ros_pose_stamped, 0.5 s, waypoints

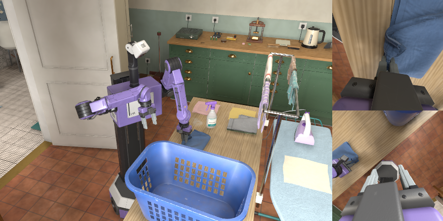R 363 -49 1081, 24 5 -97, 18 -98 0, 60. L 337 226 833, 6 4 -100, 84 54 7, 11. Base. Camera 1602 -645 2032, -74 42 -53, 50 87 -1
right_pose: {position: {x: 0.3634, y: -0.0488, z: 1.0812}, orientation: {x: -0.988, y: -0.092, z: -0.122, w: 0.012}}
right_gripper: {position: 0.0602}
left_pose: {position: {x: 0.3374, y: 0.2259, z: 0.8332}, orientation: {x: 0.480, y: 0.877, z: 0.031, w: 0.018}}
left_gripper: {position: 0.0110}
base: {forward: 0.0000, left: 0.0000, turn_left: 0.000}

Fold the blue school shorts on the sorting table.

right_pose: {position: {x: 0.3633, y: -0.0490, z: 1.0813}, orientation: {x: -0.988, y: -0.091, z: -0.122, w: 0.012}}
left_pose: {position: {x: 0.3354, y: 0.2238, z: 0.8334}, orientation: {x: 0.480, y: 0.877, z: 0.018, w: 0.010}}
left_gripper: {position: 0.0220}
